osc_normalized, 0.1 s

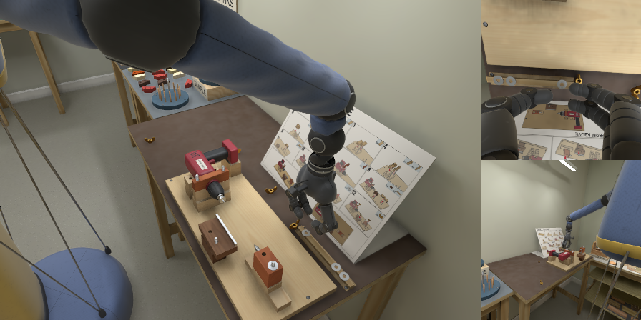R 713 -692 68, -1 0 -100, 5 100 0, 25, tips 0 -25 158, 15 23 160, -15 23 160. Base. Camera 244 -1098 749, 41 66 -63, 85 -53 0

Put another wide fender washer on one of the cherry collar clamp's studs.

[0.002, -0.001, -0.054, 0.000, 0.000, 0.000, 0.67, 0.000, 0.000, 0.000, 0.000, 0.000, 0.000, 0.000, 0.000, 0.000, 0.000, 0.000, 0.000]
